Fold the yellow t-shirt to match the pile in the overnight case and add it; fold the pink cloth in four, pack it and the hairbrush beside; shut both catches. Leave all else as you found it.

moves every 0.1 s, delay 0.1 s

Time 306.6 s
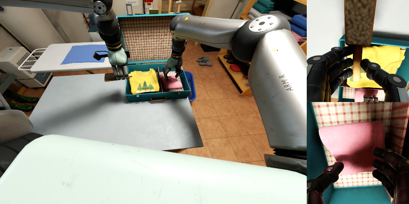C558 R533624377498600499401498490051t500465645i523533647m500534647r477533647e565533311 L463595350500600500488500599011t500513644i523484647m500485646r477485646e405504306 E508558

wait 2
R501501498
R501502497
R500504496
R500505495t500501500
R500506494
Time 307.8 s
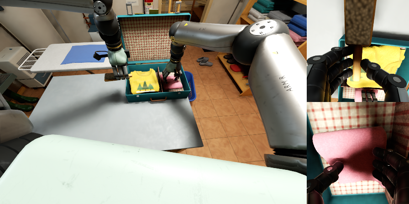C558 R532630374499600500401499490051t500465645i523534647m500534646r477533647e567535311 L463595350500600500488500599011t500513644i523484647m500485646r477485646e405504306 E508558

hold
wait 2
R501500499
R501502498
R501503498
R501503498
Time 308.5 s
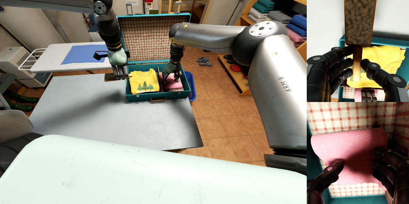C558 R532631374498600500401498490050t500465645i523533647m500533647r477533647e567536311 L463595350500600500488500599011t500513644i523484647m500485646r477485646e405504306 E508558

R501503498
R501503498
R501503499
R501503499
R501504498
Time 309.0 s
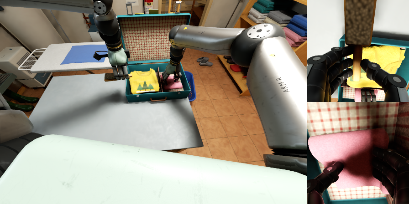C558 R532633374498600500401498490050t500465645i523533647m500533647r477534647e567537311 L463595350500600500488500599011t500513644i523484647m500485646r477485646e405504306 E508558

R501504498r500499500
R501504499
R501499499
hold
hold
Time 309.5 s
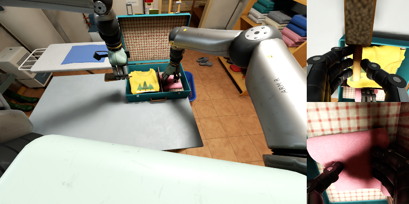C558 R532634374498600500401498490050t500465645i523533646m500533646r477533647e567538312 L463595350500600500488500599011t500513644i523484647m500485646r477485646e405504307 E508558

hold
hold
Lt500489495
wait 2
R501500499
R502500500t500501500
R502500501
R502500502500501500500
R502500503
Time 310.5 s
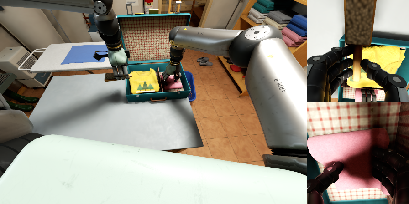C558 R532634375498600500401498490049t500466645i523533647m500533646r477533647e567538312 L463595350500600500488500599011t500514644i523484646m500485646r477485646e405504306 E508558

R501500503501501500500
R501500503r500499500
R502500502m500501501
R502500502500501500500
R502500502
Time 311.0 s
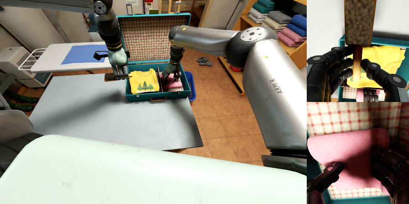C558 R532634377498600500400498491049t500466645i523533646m500533647r477533647e565539312 L463595350500600500488500599011t500514644i523484646m500485646r477485646e405504306 E508558

R502501502t500500501
R502500502
R501500502500501500500m500500499
R501500501t500499500
R501500500
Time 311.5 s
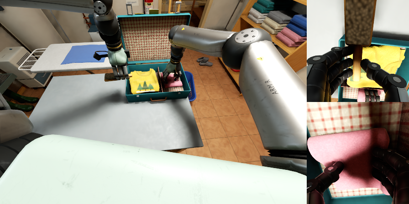C558 R533634379498600500400498493049t500466646i523533646m500533647r477533647e562540312 L463595350500600500488500599011t500514644i523484646m500485646r477485646e405504307 E508558

Ri500500501
hold
hold
R502500499
R502500500
R502500501501501500500t500499499
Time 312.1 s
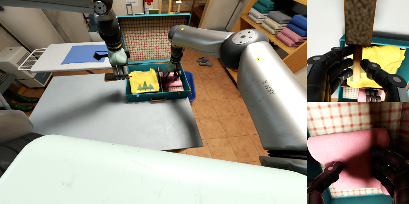C558 R533634379498600500400498493050t500465645i523533647m500533646r477533647e562540312 L463595350500600500488500599011t500514644i523484646m500485646r477485646e405504306 E508558

R501500502i500500499
R501500503500501500500r500500499
R501500503m500500501
R501501503r500501500
R502501503500501500500
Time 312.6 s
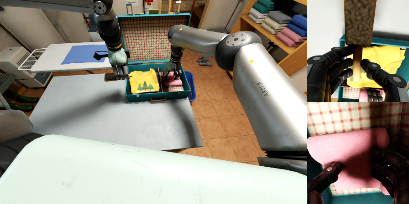C558 R533634382498600500400498494051t500465644i523533646m500533647r477533646e559542312 L463595350500600500488500599011t500514644i523484646m500485646r477485646e405504306 E508558

R502500503
R502501503t500500501
R501501503500501500500
R501500503m500499500
R501500503501501499500
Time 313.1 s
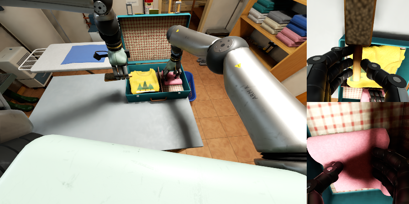C558 R534634384498600500400498496050t500465645i523533646m500533647r477533646e553545312 L463595350500600500488500599011t500514644i523484646m500485646r477485646e405504307 E508558

R501501502t500501500
R501501500m500500499
R501501499
Rr500499500
Ri500500501r500499501
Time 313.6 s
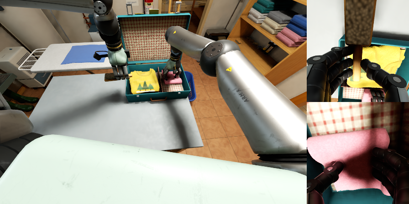C558 R534634386499600500400499497049t500465645i523533646m500533646r477533646e549547312 L463595350500600500488500599011t500514644i523484646m500485646r477485646e405504307 E508558

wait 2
R501499498
R501497498
R501495497500501501500i500501500m500500501
R501493497
R502491497
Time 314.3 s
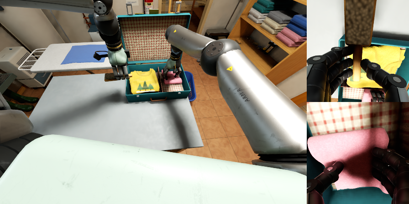C558 R534633386498600500400498497050t500465645i523533647m500533646r477532647e549546311 L463595350500600500488500599011t500514644i523484646m500485646r477485646e405504306 E508558

R501489496
R501489495501500500500
R501489495502500500500i500499499r500501499
R502489495503500501500
R502488496504500501500
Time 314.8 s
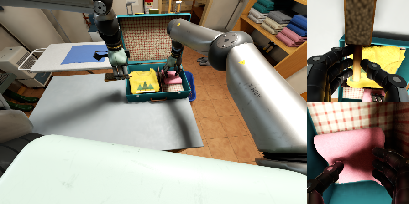C558 R534628386498600502400498497049t500466645i523533647m500533647r477533647e553541312 L463595350500600500488500599011t500514644i523484646m500485646r477485646e405504306 E508558

R502489496503500500500
R501489496503500500500
R500490496503500501500
R501491496503500501500 Lt500489496i500506498m500509496r500508497
R501493497
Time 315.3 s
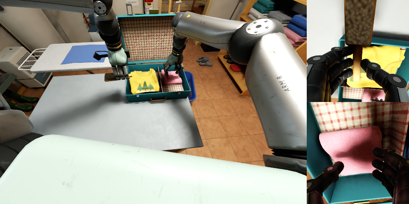C558 R534622385497600508400497497049t500466645i523532646m500533647r477533646e564535311 L463595350500600500488500599011t500514644i523484646m500485646r477485646e405504306 E508558

R501495497502500500500
R501497498
hold
R500499498
hold
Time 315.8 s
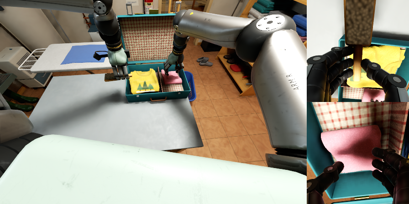C558 R534620384497599511400498497049t500466645i523532646m500533647r477533646e568533310 L463595350500600500488500599011t500514644i523484646m500485646r477486646e405504306 E508558

R501499498r500499500
R502495497500498500500 L503499499
R503490496501495500500t500502500i500499500m500498499 L505500499
R505484495503493499500 L508501500
R507479494504491498500t500506499i500498500m500496499r500498500 L511501500
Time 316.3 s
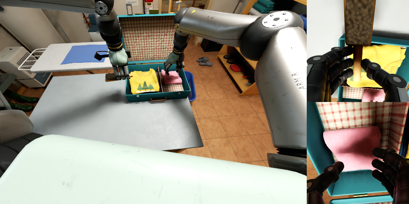C558 R534618384497599512400498492048t500466645i523532646m500532647r477533646e569531310 L464596350500600500488500599011t500514644i523484646m500485646r477486646e406504307 E508558

R508475492504488498500t500502500m500498500r500497500 L514501500500499500500
R509474492504486498500t500503499m500499500r500499500 L516502501
R509475494504486498500t500505499i500497500m500497500r500497500 L517503501501499501500
R510477496504486498500t500502500m500498500 L517503502
R511480497506487498500t500500501i500500501m500500501r500499500 L518503502
